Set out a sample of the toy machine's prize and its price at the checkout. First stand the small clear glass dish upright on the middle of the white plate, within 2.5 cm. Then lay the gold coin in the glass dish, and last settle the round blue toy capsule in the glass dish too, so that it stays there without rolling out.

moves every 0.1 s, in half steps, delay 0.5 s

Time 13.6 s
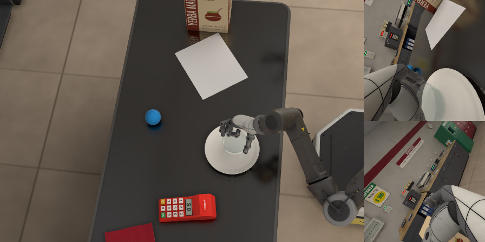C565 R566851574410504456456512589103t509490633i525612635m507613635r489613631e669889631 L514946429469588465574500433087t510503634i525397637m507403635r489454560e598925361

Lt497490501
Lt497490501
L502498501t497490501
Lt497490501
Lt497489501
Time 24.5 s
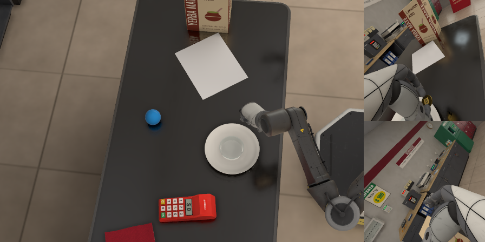C565 R566851575410504456456512589103t509490633i525612635m507613635r489613631e669889631 L527941442500600500569500428010t516469622i518433623m507452570r489454562e595910354

L494520493m500500499
Lt500497499i500503499m500501500
Lm500501502r500501501
Lr500501502
L502502499m500500502
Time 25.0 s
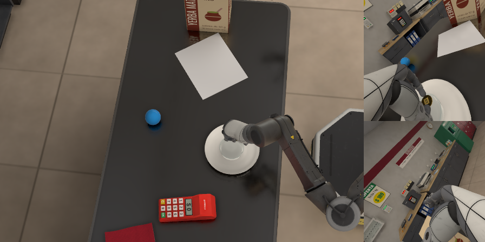C565 R566851574410504456456512589103t509490633i525612635m507613635r489613631e669889631 L515946432501600500585499448010t516469622i518433623m507452570r489454562e596914355

L500514500r500500502
L500522500
L500524500
L500520500
L500514500
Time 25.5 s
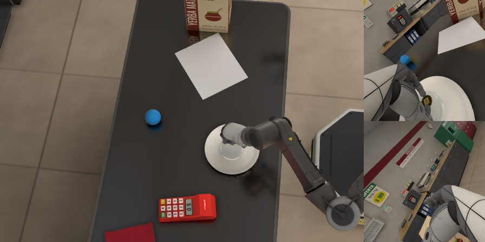C565 R566851575410504456456512589103t509490633i525612635m507613635r489613631e669889631 L515948432500600500585500448010t516469622i518433624m507453572r489455564e596914355

L500508500
hold
hold
Lt500496499m500500501
Li501504499
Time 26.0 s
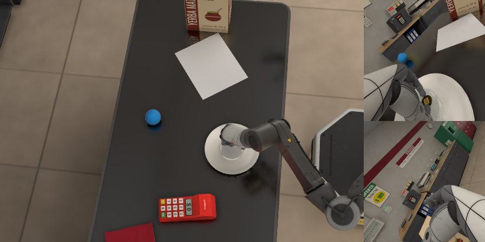C565 R566851575410504456456512589103t509490633i525612635m507613635r489613631e669889631 L514954432500600500585500448010t516469622i518433624m507453572r489455565e597917356

Lt501495499m500500499r500500499
Lt501494499r500500498
Li500504498m500500498r500499498
Lt500497499i500503499
Lt500499500i500501500m500500501r500500501
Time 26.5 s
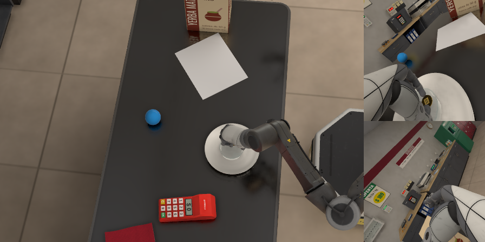C565 R566851575410504456456512589103t509490633i525612635m507613635r489613631e669889631 L514954432500600500585500448010t516469622i518433623m507453573r489455565e597917356

Lt500501500i501500500
Lt500501500i500499500
Lt500502500i500498500
hold
L503502497t499505501i499495501
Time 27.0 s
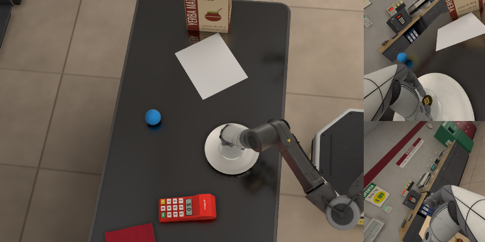C565 R566851575410504456456512589103t509490633i525612635m507613635r489613631e669889631 L514954432500600500585500448010t516469622i518434623m507453571r489454563e597917356

Lt499507501i499491501m500500503r500501503
Lt498508501i498490501m500500505r500501505
Li498491501m500500506r500501505
L501498498t499505500i498493501r500501504
L501488498t500501500i500497501m500500503
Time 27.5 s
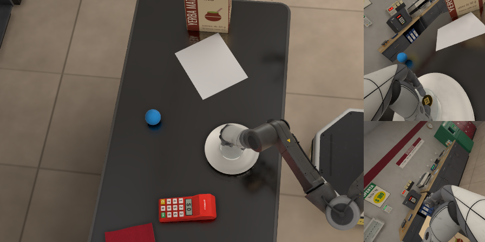C565 R566851575410504456456512589103t509490633i525612635m507613635r489613631e669889631 L514954432500600500585500448012t516470622i519432622m507453573r489455564e597917356

L501470498t500495500i500504500m500500501
L501450498t501492499i501508499m500500496r500500497
L501434502499502504500t500499500i500501500m500500499r500500499
L490412507497506511500t500501500i500499500m500500502r500500501
L469406515494508516500m500500503
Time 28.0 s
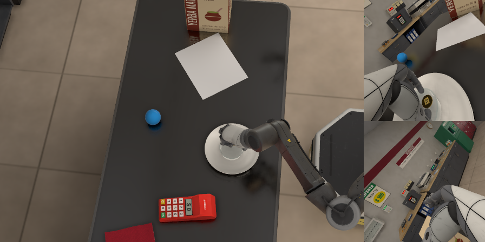C565 R566851575410504456456512589103t509490633i525612635m507613635r489613631e669889631 L514954432500600500585500448025t515478622i517421623m507453579r489457570e597917356

L433426534493510521500
L405458548494512524500
L390478552494514529500t500499500
L388490553494514531500
L389496555492516531500
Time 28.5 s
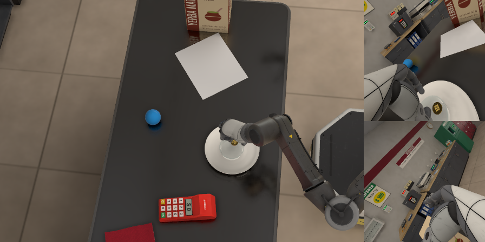C565 R566851574410504456456512589103t509490633i525612635m507613635r489613631e669889631 L512937433494600498584504445019t516474622i517424623m507453579r489457570e591908356

L391500554492514531500
L390502552494514531500
L393508549494512529500
L406520543494510524500
L427530535497508520500
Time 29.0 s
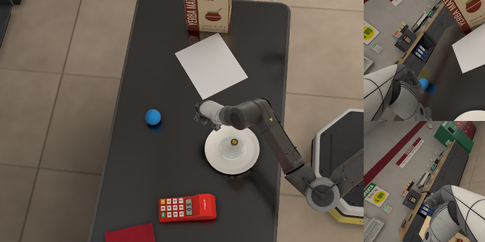C565 R566851575410504456457512589103t509490633i525612635m507613635r489613631e669889631 L484928446472596494574518435019t516474622i517424623m507453580r489457571e576907375

L446534524499506517500
L466530514498504513500
L487518504
L498506499
hold
